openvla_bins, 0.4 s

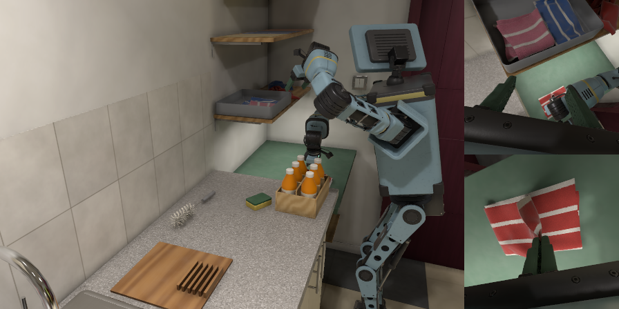R 416 94 1853, 12 84 53, -42 53 -74, 2. L 283 -299 1616, -28 51 81, 88 -19 43, 81. Base. Camera 1659, -2 -93 -36

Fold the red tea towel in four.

122 144 120 135 129 125 0 128 128 128 128 128 128 187 128 128 128
